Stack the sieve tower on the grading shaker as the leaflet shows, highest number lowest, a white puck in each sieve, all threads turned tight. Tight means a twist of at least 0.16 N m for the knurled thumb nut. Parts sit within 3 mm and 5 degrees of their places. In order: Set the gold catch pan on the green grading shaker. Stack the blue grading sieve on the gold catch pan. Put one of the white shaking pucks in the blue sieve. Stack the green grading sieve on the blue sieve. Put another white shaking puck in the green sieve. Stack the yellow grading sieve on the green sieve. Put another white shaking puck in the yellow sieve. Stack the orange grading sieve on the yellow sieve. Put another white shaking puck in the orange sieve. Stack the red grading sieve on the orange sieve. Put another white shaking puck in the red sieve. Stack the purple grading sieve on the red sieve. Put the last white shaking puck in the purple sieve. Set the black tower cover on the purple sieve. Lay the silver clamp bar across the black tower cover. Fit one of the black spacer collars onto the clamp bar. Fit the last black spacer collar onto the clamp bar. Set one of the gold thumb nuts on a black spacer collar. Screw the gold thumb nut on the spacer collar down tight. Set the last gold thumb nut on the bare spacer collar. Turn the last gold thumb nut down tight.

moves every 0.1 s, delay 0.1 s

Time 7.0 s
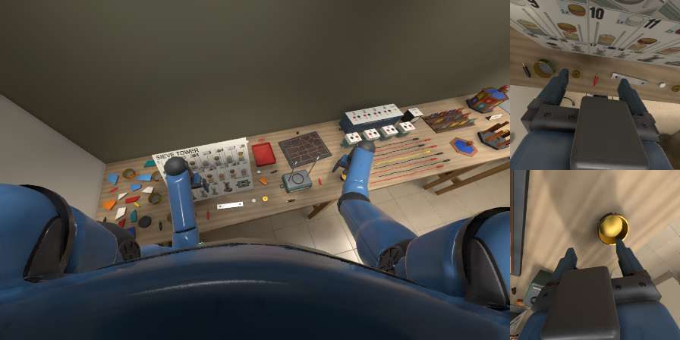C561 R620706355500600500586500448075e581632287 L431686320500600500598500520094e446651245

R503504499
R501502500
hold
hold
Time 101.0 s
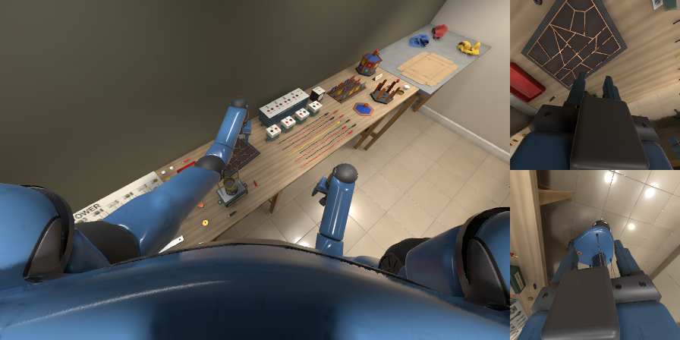C561 R577687314500600500589500453068e556651241 L483679390500600501599500488035e466618314

B534474469
B534475470
B533476471
B532477472
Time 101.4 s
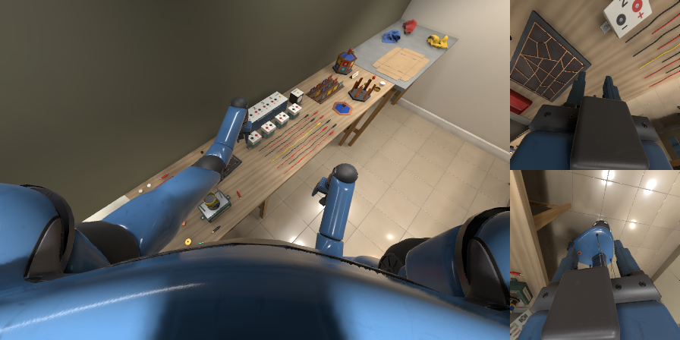C561 R576687314500600500589500453068e556650241 L483679390500600501599500488035e466618314

B530478473
B529480475
B526481477
B524483479
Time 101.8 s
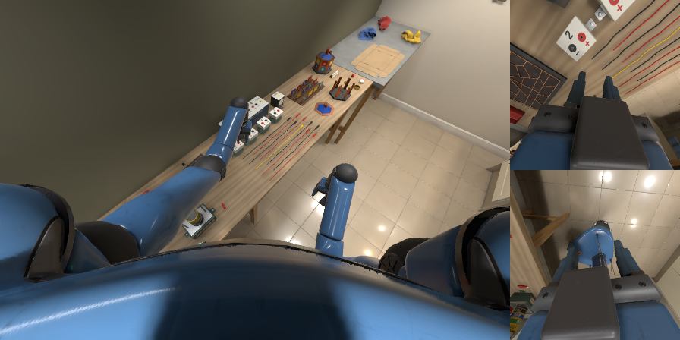C561 R577687314500600500589500453068e556650241 L483679390500600500599500488035e465618313

B521485482
B518488484
B514490487
B511492490
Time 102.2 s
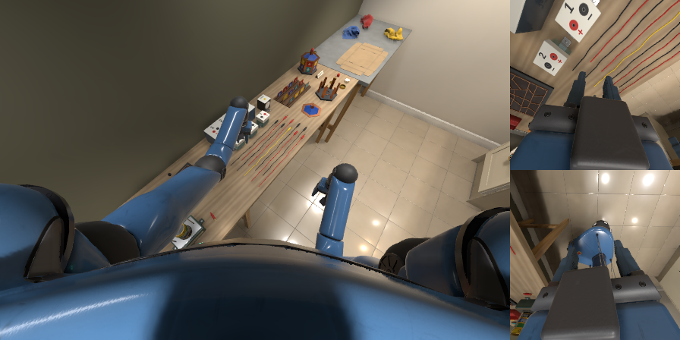C561 R576687314500600500589500453068e555650240 L482679389500600500599500488035e464618312

B508495494
B504497497
hold
hold
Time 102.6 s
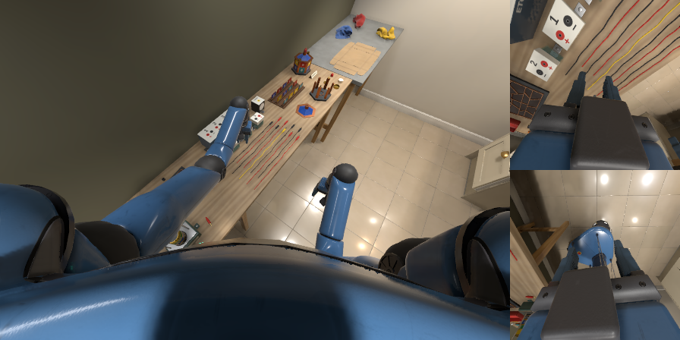C561 R576687314500600500589500453068e554650240 L483679389500600500599500488035e463618311

hold
hold
hold
hold
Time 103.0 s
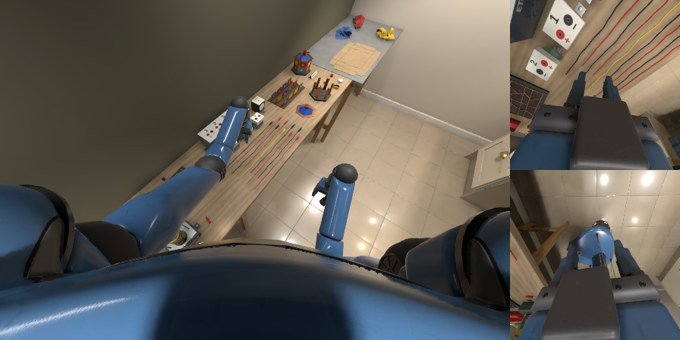C561 R577687314500600500589500453068e555651241 L483679390500600501599500488035e464618312

R500502500 L500502500
R500509500e500509500 L500509500e500509500
R500517499e500518500 L500517499e500518500
R500520499e500522500 L500520499e500522500
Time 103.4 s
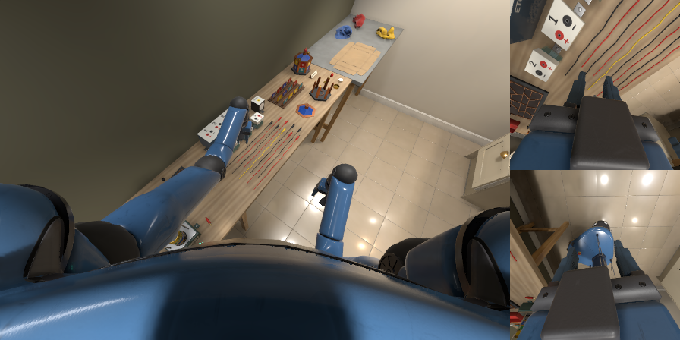C561 R577687314500600500589500453068e554651240 L483680390500600501599500488035e463618312

R500518500e500521501 L500518501e500520500
R500513501e500515501 L500513501e500515500
L500505500
hold
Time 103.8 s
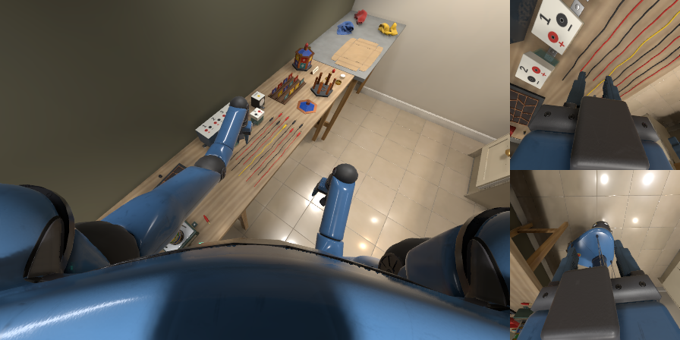C561 R577687314500600500589500453068e555650240 L483679390500600501599500488035e463618312

hold
hold
hold
R500499500 L500499500
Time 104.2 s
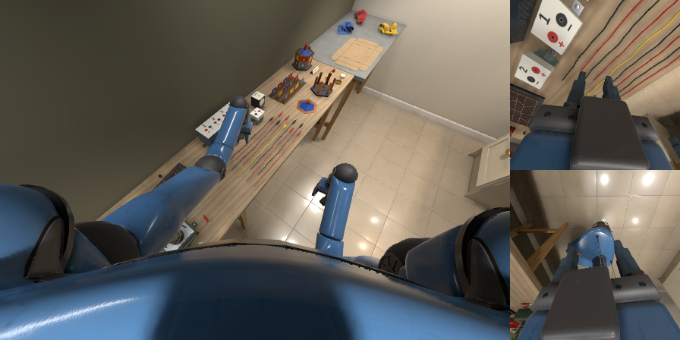C561 R577687314500600500589500453068e555651241 L483679390500600501599500488035e463618312

R500494500e500494499 L500494500e500494500
R500486500e500485499 L500485500e500485500
R500478499e500480500 L500477500e500479500
R500474499e500479501 L500474499e500479500
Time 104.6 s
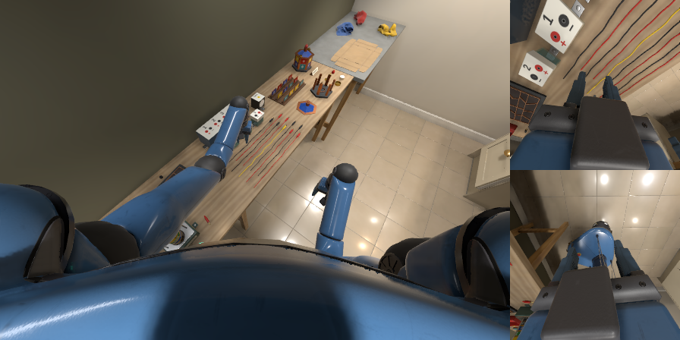C561 R577686314500600500589500453068e555652240 L483679390500600501599500488035e463619311

R500475499e500479501 L500475499e500480500
R500479500e500480500 L500479500e500480500
R500483500e500480499 L500483500e500480500
R500490500e499483498 L500490500e500482500
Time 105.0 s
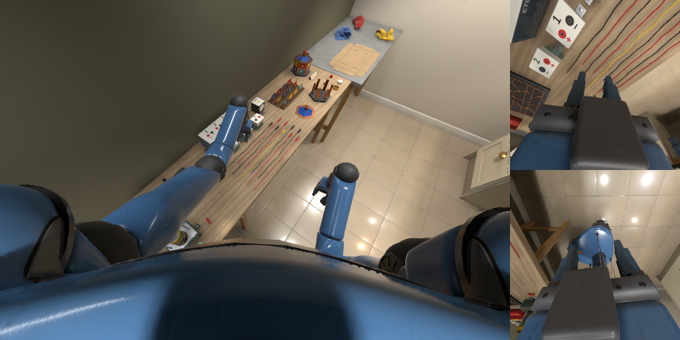C561 R577685314500600500589500453068e555652241 L483678390500600501599500488035e463619312

hold
hold
hold
hold
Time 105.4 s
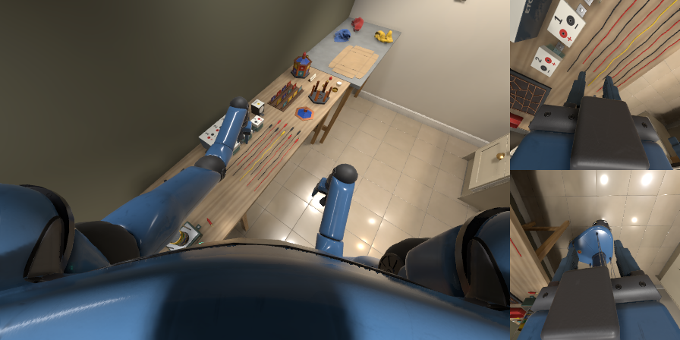C561 R577687314500600500589500453068e554651240 L483679390500600501599500488035e463618312

hold
R500499500 L493498499500499500500
L484496497500497500500
L470493495500493500500
L458491494500491500500
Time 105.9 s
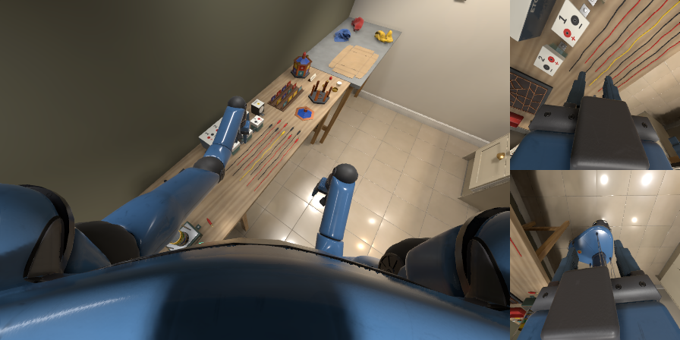C561 R577687314500600500589500453068e554651240 L478678389500600501600500491035e460621310

L447489492500489500500
L440488491501487500500
L437487490501486500500
L438487489501486500500
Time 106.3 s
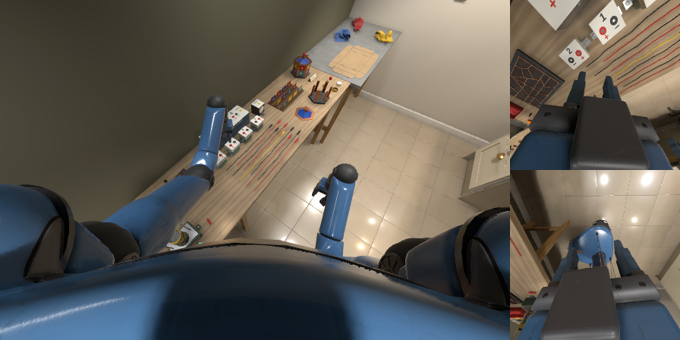C561 R577687314500600500589500453068e555651240 L454673385500600502600500509035e448627305

L438488488501485501500
L439488488501485501500
L439488486501485501500
L439489483501484501500
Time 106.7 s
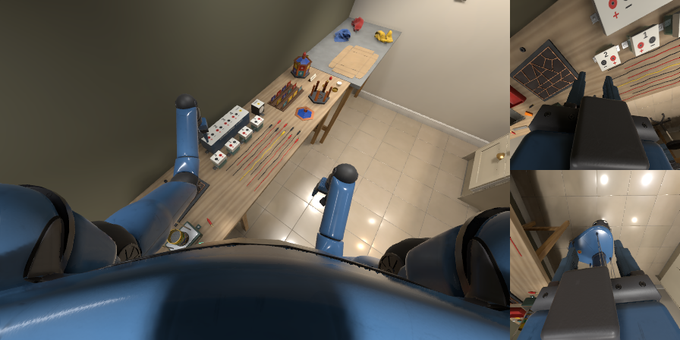C561 R577687314500600500589500453068e554651240 L427668380499600504595500532035e437630301

L440491480502483501500
L441493475502482501500
L444498469501481502500
L447503465501481502500
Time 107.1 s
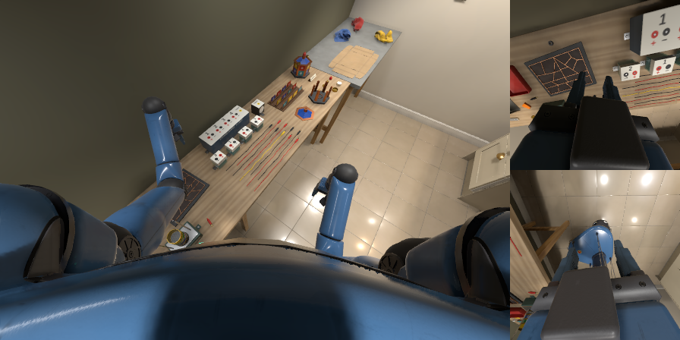C561 R577687314500600500589500453068e555651240 L403665371497600506585499552035e429632296

L451508460501480502500
L454511457501479502500
L456512455501478501500
L456512454501478501500
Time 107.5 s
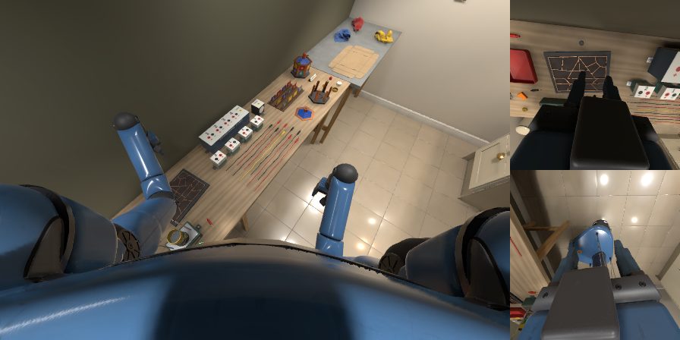C561 R577687314500600500589500453068e555651240 L379668352493600506562500579035e422638283

L457508453500479501500
L459504451499481501500
L459498450499483501500
L460493450500486500500
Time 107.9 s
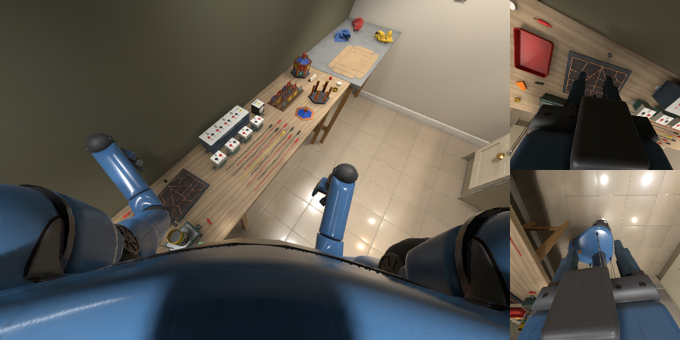C561 R577687314500600500589500453068e555651240 L360671330490599504535500594035e417641273

L460490451500489500500
L461491450499491500500
L461497450499492500500
L461505450500492501500
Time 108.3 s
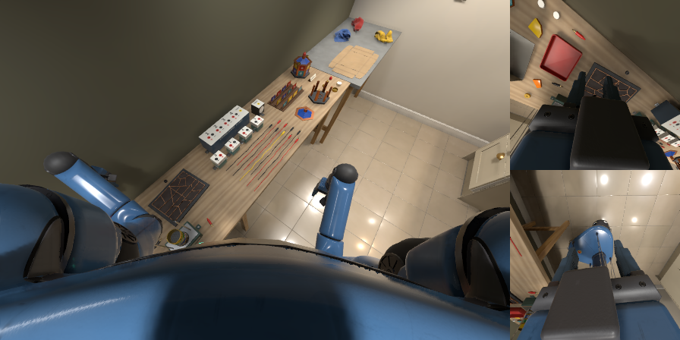C561 R577687314500600500589500453068e555651240 L343668308490600502519500598035e410640266

L463517453500492501500
L466530458500493500500
L472542466499494500500
L477550473499495501500
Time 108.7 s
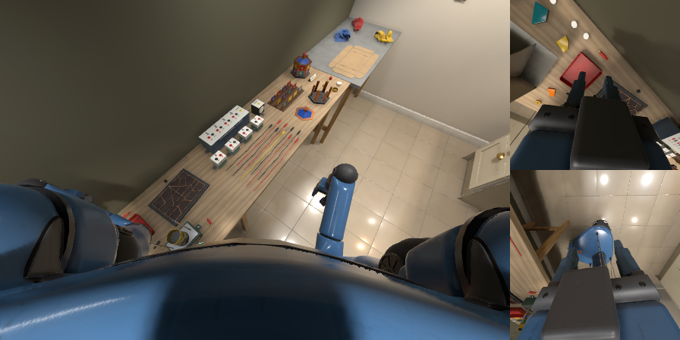C561 R577687314500600500589500453068e555651240 L328675290490600502508499600035e405639261

L483550481500496501500
L489545487500497501500
L494532493
L497519497500499501500
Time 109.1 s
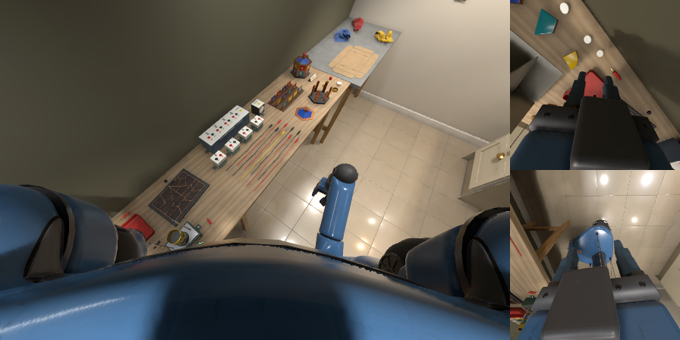C561 R577687314500600500589500453068e555651240 L320698280490600500501500600035e403638257

L498509500
L499504500
hold
hold
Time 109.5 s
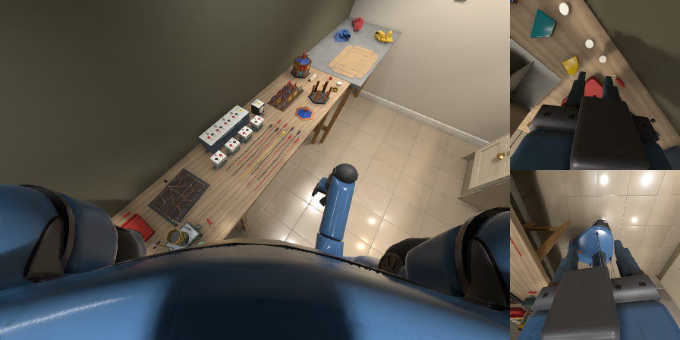C561 R577687314500600500589500453068e555651240 L319702279489599500501500600035e402638257

L498504499
L494509498500500502500
L487516495500498504500
L481522492500497506500
